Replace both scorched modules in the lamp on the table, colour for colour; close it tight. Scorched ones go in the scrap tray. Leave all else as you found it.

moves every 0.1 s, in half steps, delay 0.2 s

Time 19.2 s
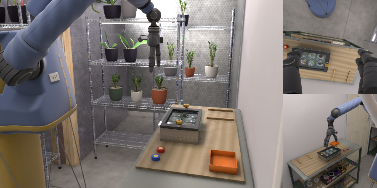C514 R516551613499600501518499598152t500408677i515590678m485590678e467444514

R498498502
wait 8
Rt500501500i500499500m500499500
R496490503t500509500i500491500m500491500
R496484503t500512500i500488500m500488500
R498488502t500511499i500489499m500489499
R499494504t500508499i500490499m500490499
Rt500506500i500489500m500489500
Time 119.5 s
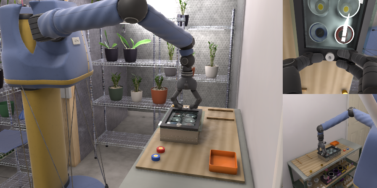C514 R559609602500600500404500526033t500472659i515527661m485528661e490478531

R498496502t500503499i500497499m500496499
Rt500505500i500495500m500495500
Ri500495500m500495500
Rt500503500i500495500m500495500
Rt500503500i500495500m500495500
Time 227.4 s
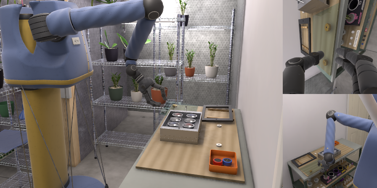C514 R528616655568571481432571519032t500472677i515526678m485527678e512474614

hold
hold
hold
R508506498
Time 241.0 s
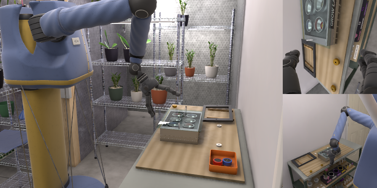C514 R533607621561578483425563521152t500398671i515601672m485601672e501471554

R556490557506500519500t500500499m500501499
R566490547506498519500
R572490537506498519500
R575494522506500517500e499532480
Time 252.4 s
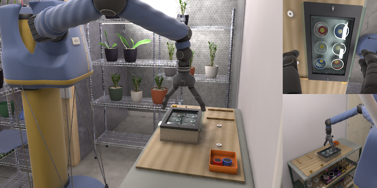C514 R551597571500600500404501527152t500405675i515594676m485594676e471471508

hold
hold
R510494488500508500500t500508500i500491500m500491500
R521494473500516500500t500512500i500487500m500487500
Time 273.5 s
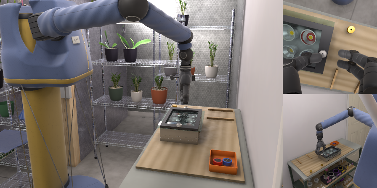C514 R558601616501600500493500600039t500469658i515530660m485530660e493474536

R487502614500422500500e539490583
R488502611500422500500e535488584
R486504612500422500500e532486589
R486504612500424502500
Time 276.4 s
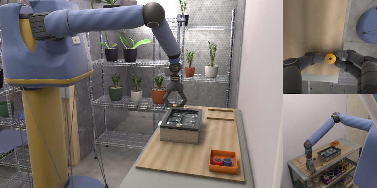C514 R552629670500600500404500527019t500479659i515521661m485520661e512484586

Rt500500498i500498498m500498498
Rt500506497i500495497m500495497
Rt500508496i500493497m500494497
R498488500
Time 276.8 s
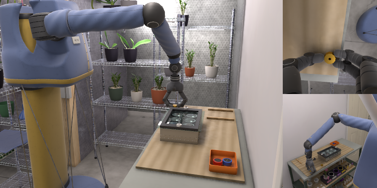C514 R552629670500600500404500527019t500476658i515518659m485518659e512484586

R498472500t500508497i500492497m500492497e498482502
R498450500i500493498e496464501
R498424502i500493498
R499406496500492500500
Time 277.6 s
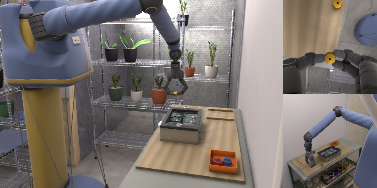C514 R552604665500600500400500510017t500477658i515516660m485516659e508464580

R503490411500412500500e476454456
R501498416500412500500e477460462
R502498420498410500500
R502498420498412500500
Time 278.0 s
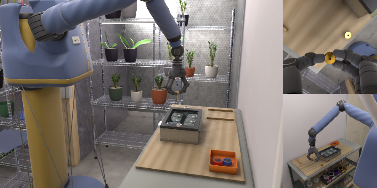C514 R553602646500600501416500446017t500477658i515516660m485516659e502452570

R500498420498412502500
R500498420500412502500e479466478
R504498417500410500500e478464482
R504496417500412500500e480468484
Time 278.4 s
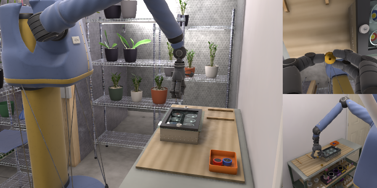C514 R554602625500600500476500403017t500477658i515516660m485516659e497443564

R500498418498416500500
R502498418498420500500
R501500424500430500500e485496469
R501504440500448500500e489512459
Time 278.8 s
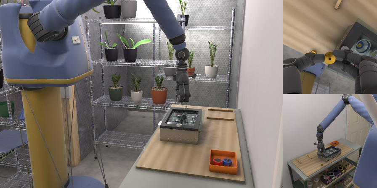C514 R554602606500600500537500407017t500477658i515516660m485516659e492436560

R497506462498466500500e497520468
R499502486498484500500e501514485
R500498500e504508499
hold
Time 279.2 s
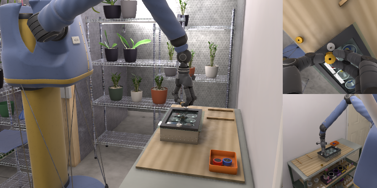C514 R555604599500600500556500417017t500477658i515516660m485516659e490437554

hold
R508498508e508518498
R518498514e512526497
R520498516e512528497
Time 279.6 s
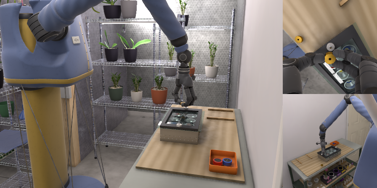C514 R556604600500600500556500417017t500477658i515516660m485516659e490438554

R516498517e509526496
R508502510e508528490
R503504505e507528484
R498508500500500498500e504528481
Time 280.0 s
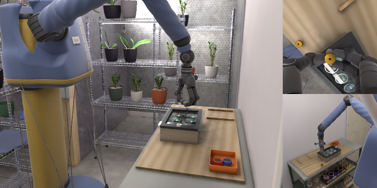C514 R559604602500600500556500417017t500477658i515516660m485516659e492443553

R497508503e505528485
Re504520491
R498498502
hold
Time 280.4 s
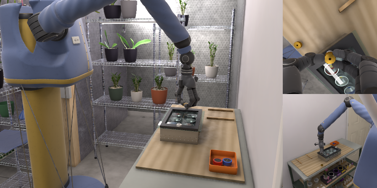C514 R559606602500600500556500417016t500477658i515516660m485516659e492447550

hold
R498498502500542500500e500536473
R497498503500584500500
R497498503502598500500
R497498503500600500500
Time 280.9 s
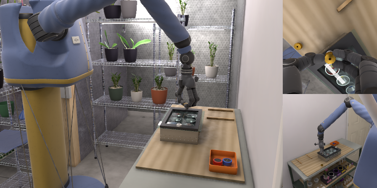C514 R559606602500600500528500404016t500477658i515516660m485516659e492452545

R497498503500602500500
R497498505500600498500e501542477
R497498503500602498500
R497498503500602500500
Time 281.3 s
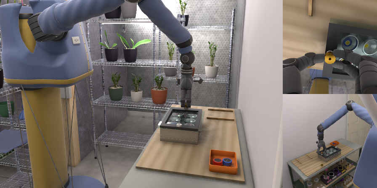C514 R559606602500600500463500407016t500477658i515516660m485516659e491461538

R497498503500602500500e500540484
R497498505500600500500
R497498505500600500500
R497498505500600500500e502538489
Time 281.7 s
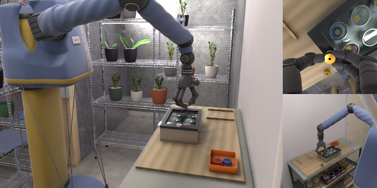C514 R559606602500600500405500469016t500477658i515516660m485516659e491469534

R497498505500600498500
R497498503500598498500
R498498502500598500500
R498498502500596500500e501532494
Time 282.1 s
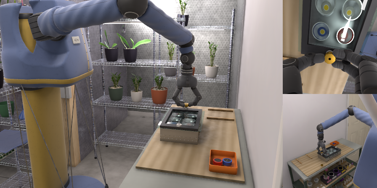C514 R559606602500600500406500534016t500477658i515516659m485515659e490476530

R499498504500596500500
R499498504500594500500
R498498502500594500500
R497498503500596498500e499528494
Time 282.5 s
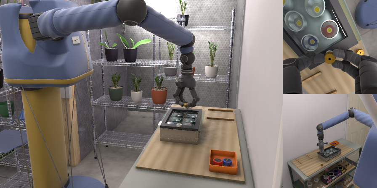C514 R559606602500600501453499588016t500477658i515516659m485515659e489483528

R498496502498596498500
R498498502500594500500
R497498503500594500500
R497498503500596500500e500524498
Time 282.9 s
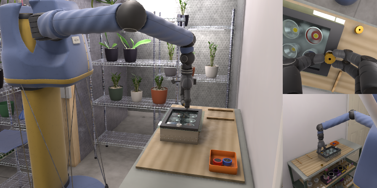C514 R560606602500600500524500597016t500477658i515516659m485515659e489489526

R498498502500596500500
R497496503500596498500
R497496503500596498500
R498498502500588500500
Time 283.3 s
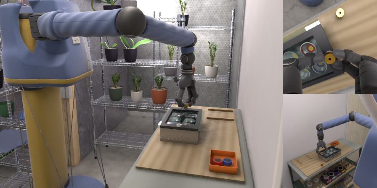C514 R559606602500600500588500548016t500477658i515516660m485516659e488494525

R497496503500554500500e502510500
R497498503500518500500
hold
hold
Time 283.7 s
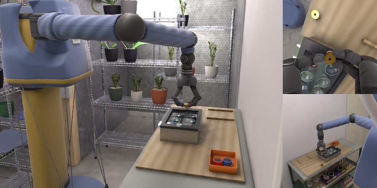C514 R559606602500600501600500507016t500477658i515516660m485516659e488497525

R497498503498496500500t500506497i500494497m500495498e504494501
Rt500502499i500498499m500498499e505486505
R497498503500494500500t500499500i500501500m500501500e503478503
R497498503500490500500t500498500i500502500m500502500
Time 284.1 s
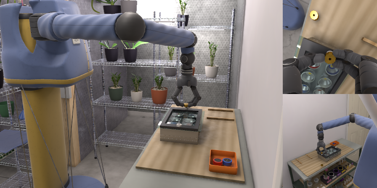C514 R559606602500600500600500508017t500477658i515516660m485516660e488495525

R497498503500474500500t500496500i500503500m500503500
R497500503500454500500t500496500i500503500m500504500
R498498502500432500500t500496500i500509500m500509500
R498496502500414500500t500498500m500510500
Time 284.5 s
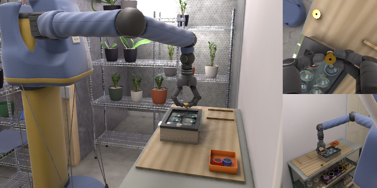C514 R559606602500600501596500527024t500473658i515520660m485520660e488492525

R499494504500406500500i500505500m500507500
R498496502500406500500m500502500
R500498500500406500500m500499500e504480509
R500498500500404500500m500498500
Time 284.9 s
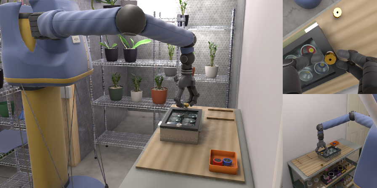C514 R559606603500600501564500577034t500471658i515527660m485529660e489489526

R498496502500404500500e505472511
R498496502500406500500
R498496502500406500500
R499498504500404500500
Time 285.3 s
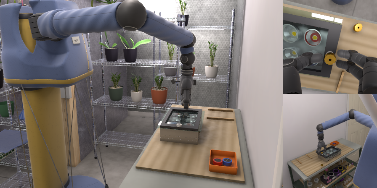C514 R559606602500600500497500600034t500471658i515527660m485527660e489482528

R498496502500402500500e505470515
R498496502500400500500
R498496502500400500500
R498496502500402500500e506472519
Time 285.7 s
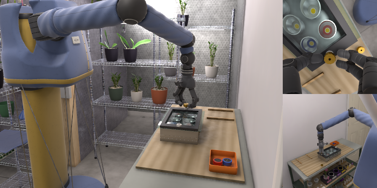C514 R559606602499600500430499571034t500471658i515527660m485527660e490475531

R498496502500402500500
R498496502500402500500
R498498502500402500500e504470520
R499496504500400500500
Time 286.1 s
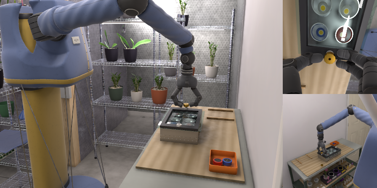C514 R559606602499600500400499504034t500471658i515527660m485527660e491469534

R498496502500400500500
R498496502500402500500e505470521
R498498502500402500500
R498496502500402500500
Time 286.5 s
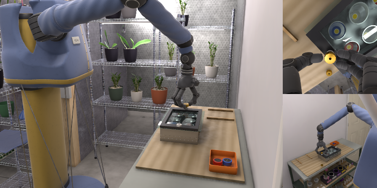C514 R559606602500600500432500427034t500471658i515527660m485527660e492460539

R497498503500402500500e504470528
R498496502500402500500
R498496502500400500500
R498496502500398500500e504468534
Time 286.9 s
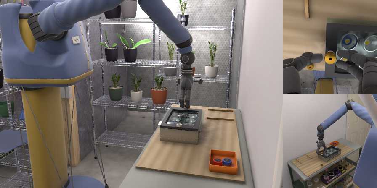C514 R559606603500600500491500400034t500471658i515527660m485527660e492452545

R498498502500414500500
R498496502500454500500
R498496502500486500500
hold
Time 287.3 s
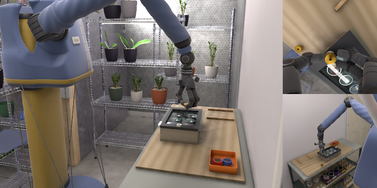C514 R559606603500600500556500417034t500471658i515527660m485527660e492446551

hold
Rt500506500i500493500m500494500
Rt500512500i500488500m500488500
Ri500489500m500489500
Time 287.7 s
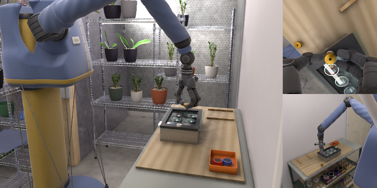C514 R559606602500600500557500418033t500471658i515527660m485527660e493446551

Rt500496500i500495500m500495500
R498498500t500499498i500499498m500499498
Rt500504497i500496497m500496497
Rt500509495i500494496m500495496
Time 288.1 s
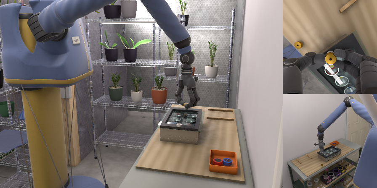C514 R559606602500600500557500418021t500475659i515519661m485519661e492446551

Rt500506497i500496498m500496498
R498496502500516500500t500506498i500495498m500495498e503520485
R498496502500556500500
R498496502500588498500i500494498m500494498
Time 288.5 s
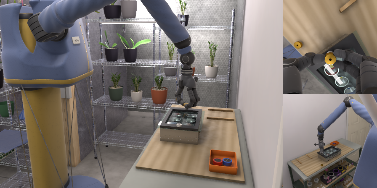C514 R559606603500600500556500417019t500477657i515518660m485519659e493447550

R498496502500598498500t500507498
R498496502500600500500t500508496i500493497m500493497
R497496503500600500500i500492497
R497498503500602498500t500509496m500492497
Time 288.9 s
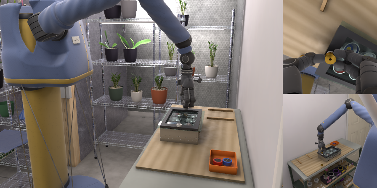C514 R559606602500600500485500401018t500477658i515518660m485518660e492456542

R497496503500600498500e499540478
R497496503500600500500
R497496503500600500500
R497498503500600498500e500540484
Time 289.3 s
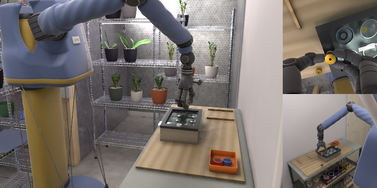C514 R560606602500600500420500440018t500477658i515518660m485517660e491464536

R497498503500602498500
R497496503500600500500
R497496503500598500500e499536488
R497498505500596500500
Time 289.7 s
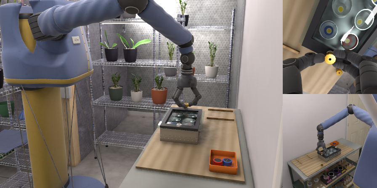C514 R560606602500600500400500503018t500477658i515517660m485517660e490472532

R497496505500596498500
R497496503500594498500
R497498503500594500500e501528496
R497498505500596500500
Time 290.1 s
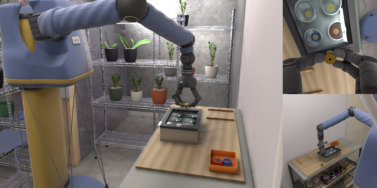C514 R559606602500600500428500570017t500477659i515517660m485517660e489479529

R497496505500596500500
R498496502500596500500
R498498502500596498500e499530494
R499496504498596498500
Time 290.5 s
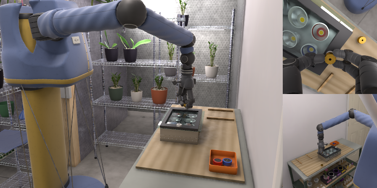C514 R559606602499600501493499600017t500477658i515517660m485517660e489486527

R497496503500596500500
R498498502500596500500e499526496
R498496502500594500500
R499496504500594498500
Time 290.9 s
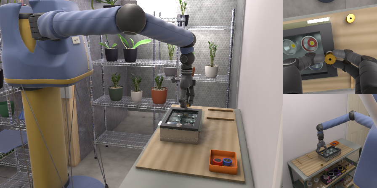C514 R559606602500600500569500572017t500477658i515517660m485518660e489491526

R498496502500596498500
R498496502500580500500
R498496502500544500500e502508500
hold
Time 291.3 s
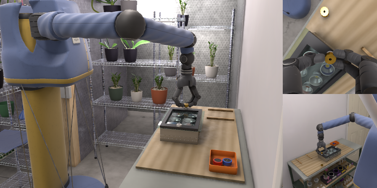C514 R559606602500600500598500519017t500477658i515517660m485518660e488497525

hold
hold
R498498502500498500500t500505498i500496498m500495498e502492502
R498498502500496500500t500501500i500499500m500499500e503482503
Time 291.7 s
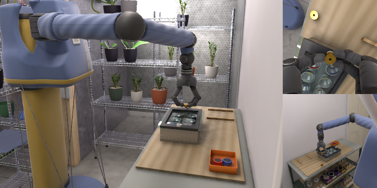C514 R559606602500600500600500508017t500477658i515517660m485518660e488496525

R498498502500496500500t500499500i500501500m500501500e503482505
R498498502500492500500t500498500i500502500m500503500e501490504
R498498500500476500500t500497500i500504500m500504500e500506502
R498498500500456500500t500494500i500508500m500507500
